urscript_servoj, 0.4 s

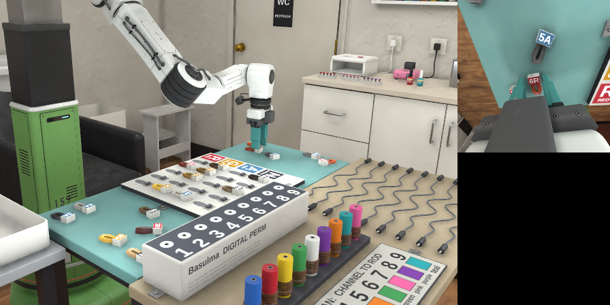R joints 6 50 -103 108 48 -92 97, 616 348 29, 0 0 -100, 14 -99 0, 36. Torso joints 531. Base. Camera 1502 -888 494, -60 73 -31, 77 64 2
servoj([0.1134, 0.8734, -1.7913, 1.8775, 0.8441, -1.6029, 1.6867])
rq_move(157)
set_torso([0.531])
set_base([0.000, 0.000, 0.0000])

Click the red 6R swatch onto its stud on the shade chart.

servoj([0.1129, 0.8566, -1.8059, 1.8451, 0.8239, -1.5772, 1.6736])
set_base([0.000, 0.000, -0.0002])
